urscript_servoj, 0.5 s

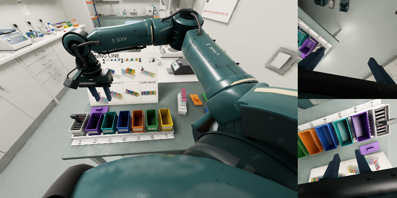R joints 109 23 -101 94 -73 85 -77, 453 -59 177, 0 0 -100, 55 83 0, 38. L joints -24 130 47 119 129 -86 52, 346 233 282, 0 0 -100, 0 100 0, 110. Torso joints 446. Base. Head -34 45. Camera 97 -46 467, 59 -40 -70, -57 -82 0
servoj([1.8999, 0.4017, -1.7618, 1.6471, -1.2699, 1.4910, -1.3515]) # right
rq_move(166) # right
servoj([-0.4139, 2.2609, 0.8249, 2.0726, 2.2535, -1.5046, 0.9001]) # left
rq_move(0) # left
set_torso([0.446])
set_base([0.000, 0.000, 0.0000])
set_head([-0.6010, 0.7781])

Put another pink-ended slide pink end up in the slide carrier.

servoj([1.9377, 0.8056, -1.8211, 1.9804, -1.3218, 1.4907, -1.3597]) # right
servoj([-0.4150, 2.2618, 0.8242, 2.0750, 2.2516, -1.5021, 0.9022]) # left
set_torso([0.447])
set_base([0.000, 0.000, -0.0001])
